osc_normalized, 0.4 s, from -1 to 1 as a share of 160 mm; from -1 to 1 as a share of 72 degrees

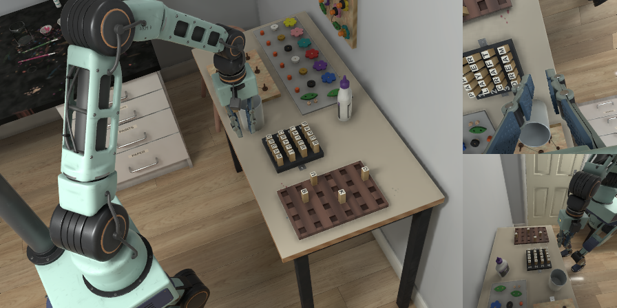R 468 198 153, -1 -1 -100, -96 27 1, 22. Base. Camera 95 -621 1126, 23 60 -76, 83 -54 -17

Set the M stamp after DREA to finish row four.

done
